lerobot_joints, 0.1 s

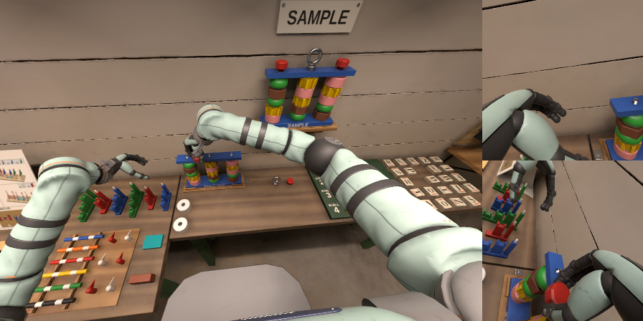R joints 75 17 -59 80 79 -77 46, 500 110 215, -1 -1 -100, 65 76 -1, 25, tips 13 19 104, 18 56 105, 4 57 106. L joints 11 44 1 122 69 -86 85, 466 283 211, 21 -54 -82, -93 -36 0, 60, tips 13 -3 105, 18 -76 106, 4 -76 105. Torso joints 354. Base. Head -6 46. Camera 90 -6 634, 67 -7 -74, -10 -99 0
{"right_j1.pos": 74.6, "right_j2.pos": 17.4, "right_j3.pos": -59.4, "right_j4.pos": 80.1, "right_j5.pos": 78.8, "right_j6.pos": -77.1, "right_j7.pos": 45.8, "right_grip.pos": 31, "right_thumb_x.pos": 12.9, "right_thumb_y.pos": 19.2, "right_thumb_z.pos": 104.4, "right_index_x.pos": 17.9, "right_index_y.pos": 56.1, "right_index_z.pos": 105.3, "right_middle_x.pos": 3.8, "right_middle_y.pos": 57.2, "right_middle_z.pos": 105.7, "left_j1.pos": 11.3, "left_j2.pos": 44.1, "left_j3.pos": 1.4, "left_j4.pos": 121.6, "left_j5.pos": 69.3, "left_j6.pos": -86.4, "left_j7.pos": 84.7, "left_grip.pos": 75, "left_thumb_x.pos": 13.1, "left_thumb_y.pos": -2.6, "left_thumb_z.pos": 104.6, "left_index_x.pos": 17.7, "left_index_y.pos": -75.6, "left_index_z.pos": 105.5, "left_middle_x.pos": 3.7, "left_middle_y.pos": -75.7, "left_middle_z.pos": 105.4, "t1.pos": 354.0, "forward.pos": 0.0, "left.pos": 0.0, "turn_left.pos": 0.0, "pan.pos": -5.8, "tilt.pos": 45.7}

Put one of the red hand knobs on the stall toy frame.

{"right_j1.pos": 78.8, "right_j2.pos": 10.1, "right_j3.pos": -58.3, "right_j4.pos": 66.6, "right_j5.pos": 79.2, "right_j6.pos": -74.0, "right_j7.pos": 39.7, "right_grip.pos": 12, "right_thumb_x.pos": 14.9, "right_thumb_y.pos": 40.3, "right_thumb_z.pos": 98.0, "right_index_x.pos": 17.0, "right_index_y.pos": 42.4, "right_index_z.pos": 101.1, "right_middle_x.pos": 4.2, "right_middle_y.pos": 49.3, "right_middle_z.pos": 103.2, "left_j1.pos": 11.3, "left_j2.pos": 44.1, "left_j3.pos": 1.3, "left_j4.pos": 121.7, "left_j5.pos": 69.3, "left_j6.pos": -86.4, "left_j7.pos": 84.8, "left_grip.pos": 76, "left_thumb_x.pos": 13.2, "left_thumb_y.pos": -2.6, "left_thumb_z.pos": 104.6, "left_index_x.pos": 17.7, "left_index_y.pos": -76.1, "left_index_z.pos": 105.5, "left_middle_x.pos": 3.8, "left_middle_y.pos": -75.7, "left_middle_z.pos": 105.4, "t1.pos": 354.0, "forward.pos": -0.1, "left.pos": -0.1, "turn_left.pos": 0.0, "pan.pos": -5.8, "tilt.pos": 45.7}
